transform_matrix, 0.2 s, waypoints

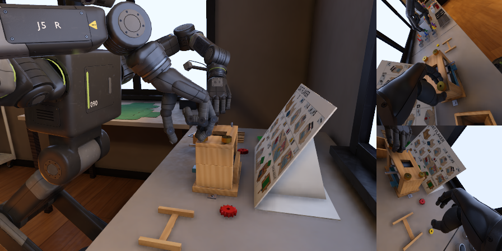R 447 -244 221, 0 0 -100, 85 53 0, 40, tips 15 19 124, 24 74 125, 6 74 125, -10 40 66, -21 39 59. L 445 85 167, -1 1 -100, -18 98 1, 29, tips 15 -25 124, 23 -69 125, 6 -68 125, -10 -42 63, -22 -41 57. Base. Camera 574 -701 377, -25 93 -28, 97 25 -2
right matrix: -0.527 0.850 -0.001 0.447 0.850 0.527 0.001 -0.244 0.001 -0.001 -1.000 0.221; gripper: 0.040; thumb: 0.015 0.019 0.124; index: 0.024 0.074 0.125; middle: 0.006 0.074 0.125; ring: -0.010 0.040 0.066; little: -0.021 0.039 0.059
left matrix: -0.983 -0.183 -0.006 0.445 -0.183 0.983 0.006 0.085 0.005 0.007 -1.000 0.167; gripper: 0.029; thumb: 0.015 -0.025 0.124; index: 0.023 -0.069 0.125; middle: 0.006 -0.068 0.125; ring: -0.010 -0.042 0.063; little: -0.022 -0.041 0.057
base: 0.000 0.000 0.000

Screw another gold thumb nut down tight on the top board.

right matrix: -0.526 0.850 -0.001 0.447 0.850 0.526 0.001 -0.245 0.002 0.000 -1.000 0.221; thumb: 0.014 0.019 0.125; little: -0.022 0.039 0.060
left matrix: -0.870 -0.493 -0.001 0.445 -0.493 0.870 -0.001 0.084 0.001 0.000 -1.000 0.168; index: 0.024 -0.069 0.125; middle: 0.006 -0.069 0.125; ring: -0.010 -0.041 0.064; little: -0.022 -0.041 0.058
